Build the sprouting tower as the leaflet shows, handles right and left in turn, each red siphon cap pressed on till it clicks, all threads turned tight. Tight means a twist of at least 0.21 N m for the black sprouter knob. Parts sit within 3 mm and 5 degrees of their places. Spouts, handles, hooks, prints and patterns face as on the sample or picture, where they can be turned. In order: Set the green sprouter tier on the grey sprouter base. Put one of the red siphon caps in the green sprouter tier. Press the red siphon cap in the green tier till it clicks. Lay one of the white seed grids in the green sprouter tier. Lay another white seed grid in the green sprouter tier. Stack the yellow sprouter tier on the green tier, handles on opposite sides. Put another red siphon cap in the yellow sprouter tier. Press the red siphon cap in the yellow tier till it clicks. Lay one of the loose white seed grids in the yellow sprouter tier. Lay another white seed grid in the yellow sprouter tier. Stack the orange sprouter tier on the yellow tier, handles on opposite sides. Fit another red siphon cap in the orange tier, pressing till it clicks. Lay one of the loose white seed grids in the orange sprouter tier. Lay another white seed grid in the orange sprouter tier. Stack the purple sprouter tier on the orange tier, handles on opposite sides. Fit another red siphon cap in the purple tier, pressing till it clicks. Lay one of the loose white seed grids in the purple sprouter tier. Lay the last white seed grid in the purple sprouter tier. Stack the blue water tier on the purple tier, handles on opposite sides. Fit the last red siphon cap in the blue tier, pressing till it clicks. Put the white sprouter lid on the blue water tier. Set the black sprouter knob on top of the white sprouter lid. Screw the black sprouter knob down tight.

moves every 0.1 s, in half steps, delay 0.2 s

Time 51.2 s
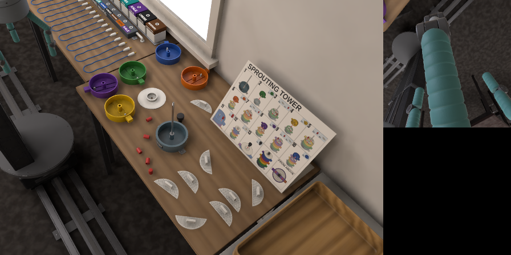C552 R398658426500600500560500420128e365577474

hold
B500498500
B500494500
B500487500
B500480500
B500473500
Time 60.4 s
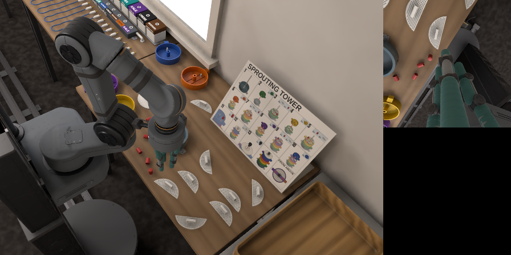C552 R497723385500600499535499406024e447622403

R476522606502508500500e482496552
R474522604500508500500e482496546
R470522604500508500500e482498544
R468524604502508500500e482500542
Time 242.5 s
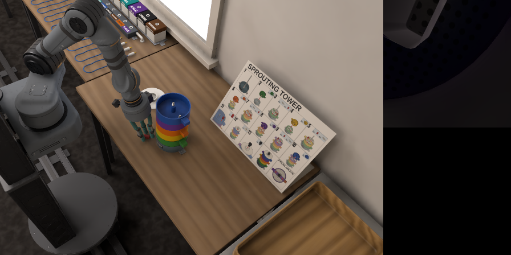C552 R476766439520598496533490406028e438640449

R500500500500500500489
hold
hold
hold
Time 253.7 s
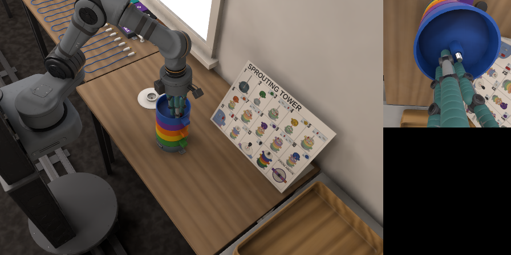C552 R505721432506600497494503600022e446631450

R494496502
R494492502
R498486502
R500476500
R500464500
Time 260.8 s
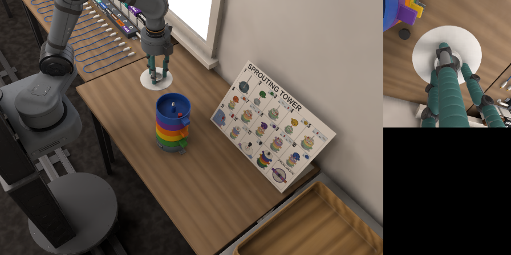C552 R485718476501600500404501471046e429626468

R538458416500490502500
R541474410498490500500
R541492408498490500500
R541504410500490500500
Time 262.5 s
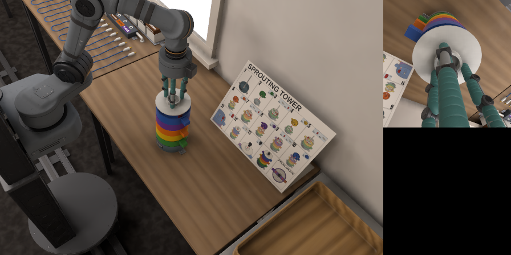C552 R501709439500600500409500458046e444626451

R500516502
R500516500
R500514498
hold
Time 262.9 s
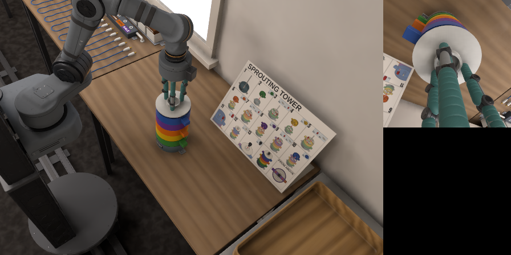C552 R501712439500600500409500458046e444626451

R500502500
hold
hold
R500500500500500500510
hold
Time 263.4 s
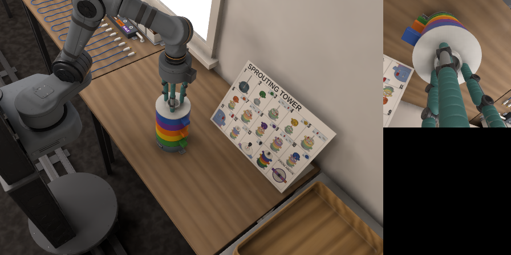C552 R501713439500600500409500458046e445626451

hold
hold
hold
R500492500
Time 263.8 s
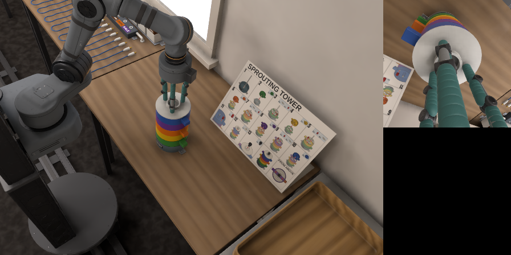C552 R501713439500600500409500458057e445626451

R500480500
R500466500
R498458502500498500500
R488452512500488500500
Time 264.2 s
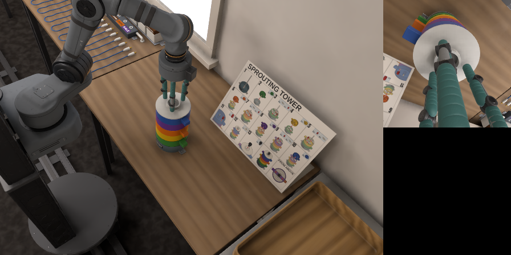C552 R501711439500600500409500458056e444626451

R476454520498474500500
R470470536496452500500
R474490546496434500500e466496528
R486500550496424500500e476500526
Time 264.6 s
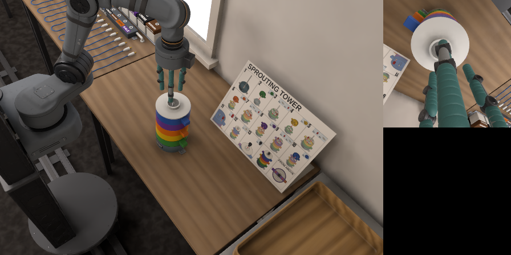C552 R498701442501600499416500446056e440624452

R496502548494422500500
R506502544494422502500
R510508542494424502500
R514528544494424502500
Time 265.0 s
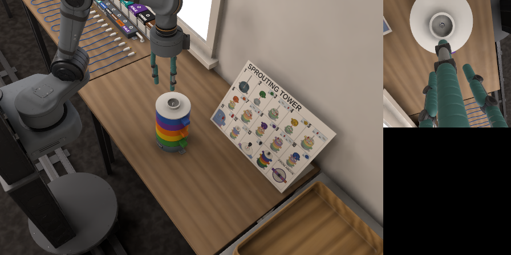C552 R495701452503600496458497409056e434623457

R516550544494426502500
R520574536496436502500
R522590526496446502500
R522600518496460500500
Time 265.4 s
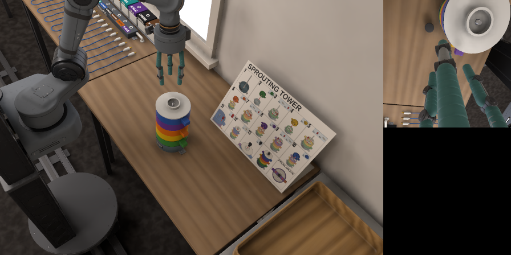C552 R498708461504600493513492401056e437624460

R520602514498470500500
R518602510500480500500
R518602506500484500500
R518600504500488498500
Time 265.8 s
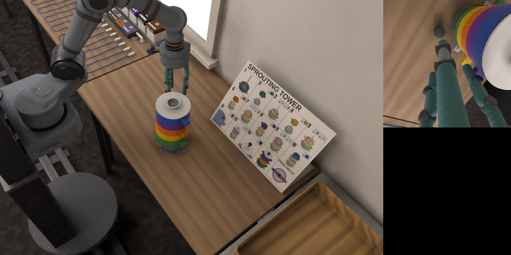C552 R503730465504600491541490409056e446629464

R518592502500490498500
R512574502500492498500
R510550500500494498500
R504524500
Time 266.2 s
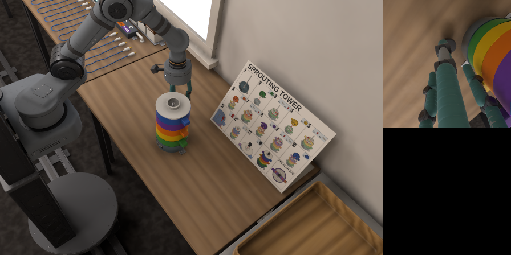C552 R506751466505599491549490414056e457637466

hold
R500500500500500500500
hold
hold
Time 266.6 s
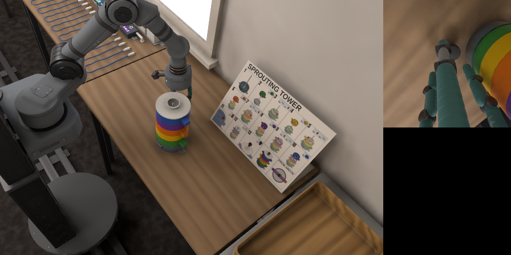C552 R507755467505599491551489415056e461641467

hold
hold
R500516498500500500491
R502534496e510522502
R502538496
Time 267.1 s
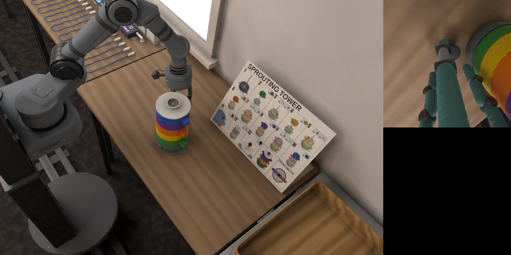C552 R507755466505599491551490415056e461641467

R502528498
R500516498
hold
R500500500
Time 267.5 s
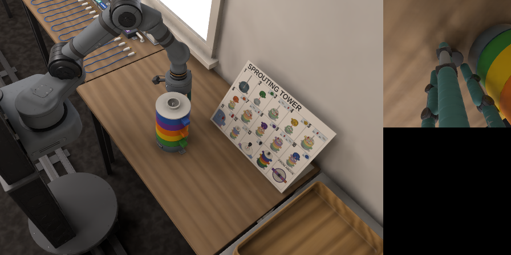C552 R507762466505599491551490415047e464645468

hold
R500500500500500500486
hold
hold
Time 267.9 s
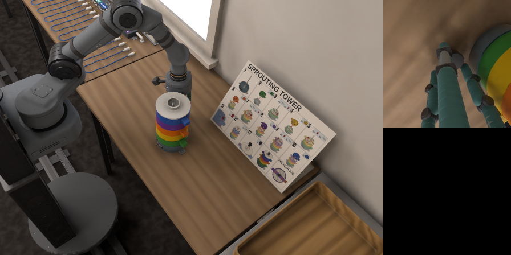C552 R508763466505599491551490415047e464645468

hold
hold
hold
hold
R500500500500500500506
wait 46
R500498500
R500490502
R500482502
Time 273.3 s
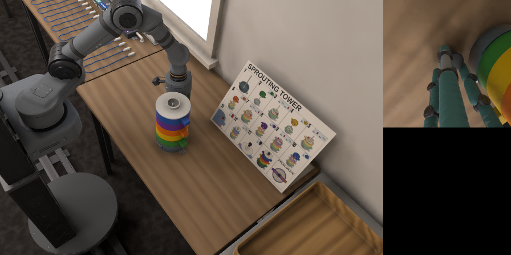C552 R507763466505599491551490415037e464645468

R498468502
R496454504
R494440506
R490426506
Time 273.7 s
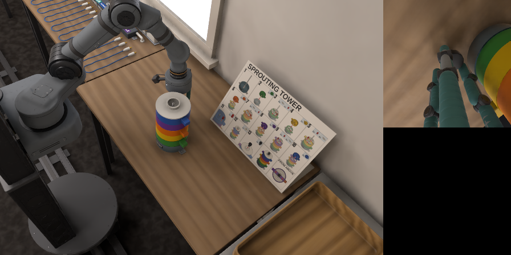C552 R507759466505599491551489415037e462643467

R484412506
R480400506
R478394504500498502500
R478394500500494502500
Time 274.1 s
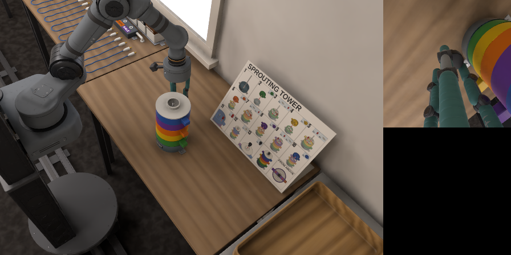C552 R505743467506599491551489415037e453635467

R482396490500484502500
R486398476500472502500
R492406456502454504500
R498418438502436504500
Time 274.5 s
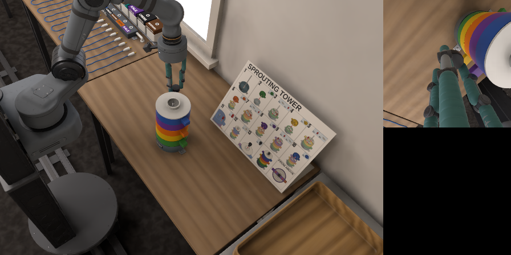C552 R501720467506599492556489418037e441627464

R504434426500426502500
R506448422500422502500
R500468424498420500500e494492464
R492486428498422500500e488494470
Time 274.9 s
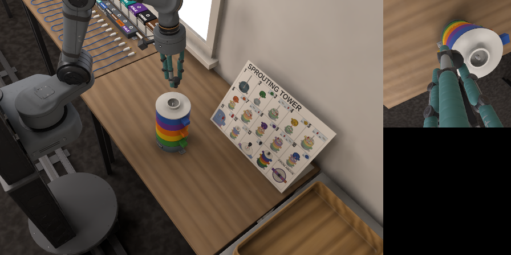C552 R500702455508600496585491449037e435622455

R486500444498436498500
R488506462498454498500
R494506480498474500500
hold
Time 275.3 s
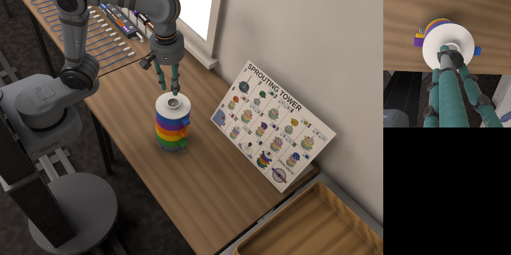C552 R499698441510599501599490501037e433621448

hold
R500500500
hold
R500512500
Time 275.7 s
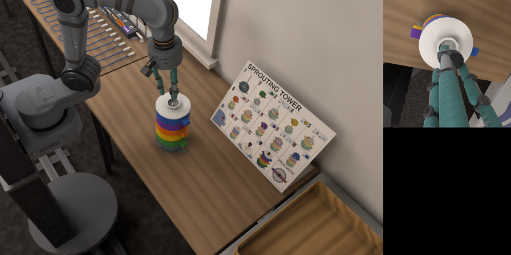C552 R498699438510599501599490512037e432621446

R500526500
R500532500
R500530500
R500524500
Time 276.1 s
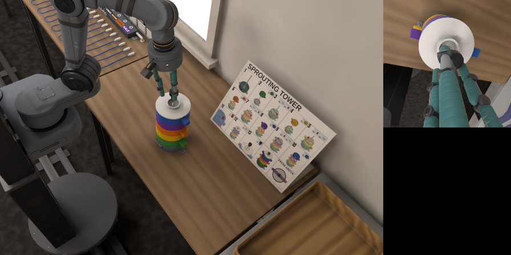C552 R498701438510599501599490512037e432621447

R500518500
R500514502
R500512500
R498508500
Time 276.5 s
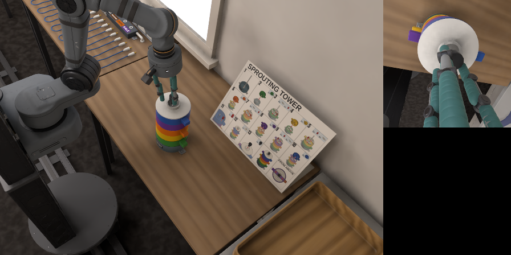C552 R498707438510599501599490512037e433621447

R500504500
hold
hold
R500502500500500500511
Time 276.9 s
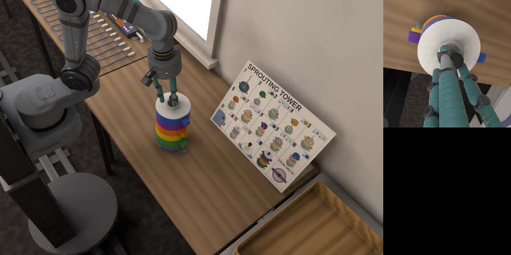C552 R498708438511599501599489512037e433621447

hold
hold
hold
R502500500498494502500
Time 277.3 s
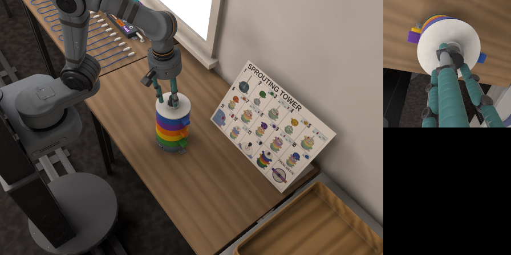C552 R498709438511599501599489512048e433621447

R506500500498482504500
R508500502496472506500
R508500500496468506500
R508500500498468508500
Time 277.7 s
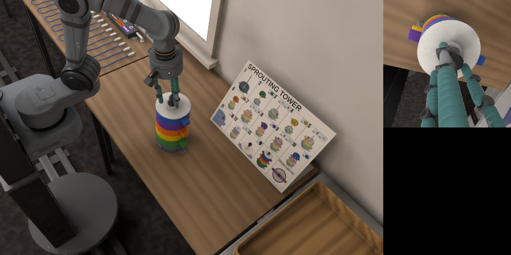C552 R499709438508600501597492521049e435621446

R508500500498466508500
R510500502498468506500
R508500502500470506500
R504500500500476506500
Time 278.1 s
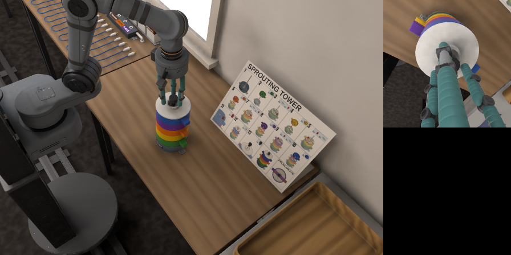C552 R500709439503600500590498544049e440622445

hold
hold
R500500502
hold
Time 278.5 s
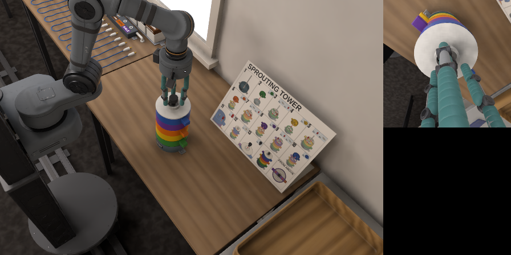C552 R501709439499600500583501556049e444623444

R502500500500500500478
R500500500500504500500
R500500500500508500500
R500500500500508500500
